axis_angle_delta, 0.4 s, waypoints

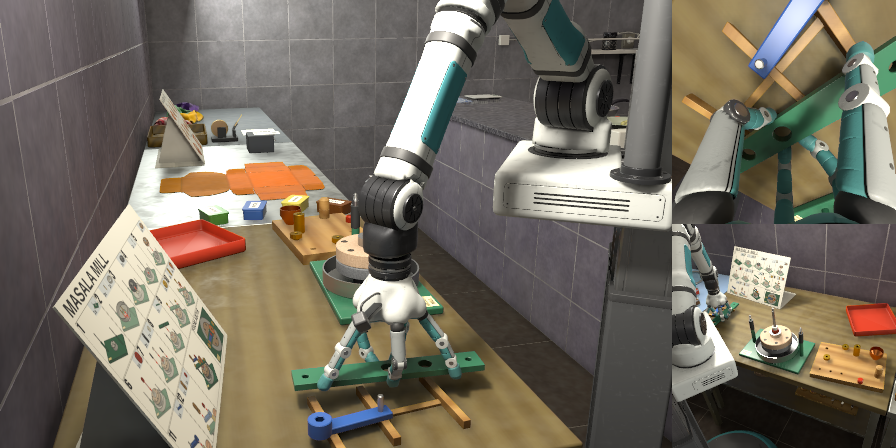R 260 495 893, 0 0 -100, 53 -85 1, 38, tips 0 -28 146, 100 -33 140, 15 22 146, -15 22 146, -92 -30 144. Base. Camera 12 1288 1375, 37 -88 -30, -93 -38 -1

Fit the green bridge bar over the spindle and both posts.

position: 2.2 -5.0 8.3; rotation: 0.01 0.00 1.00 13.2; gripper: 2.3; thumb: 0.0 2.7 -1.5; index: 0.0 0.0 0.1; middle: -0.7 -2.2 -1.1; ring: 0.7 -2.3 -1.2; little: 0.3 0.1 0.1
base: 0.0 0.0 0.0
